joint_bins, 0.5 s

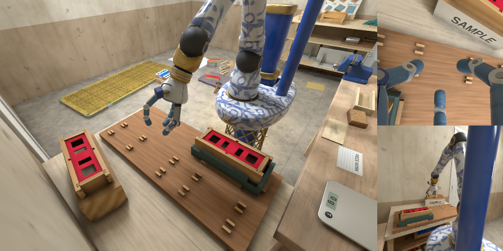R joints -3 12 -4 115 -16 25 118, 566 -32 191, 48 -13 -87, -26 -97 0, 52, tips 0 -34 146, 30 17 147, -29 17 146. Torso joints 533. Base. Camera 824 308 544, -57 -50 -65, -65 76 -1

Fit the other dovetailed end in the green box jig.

done
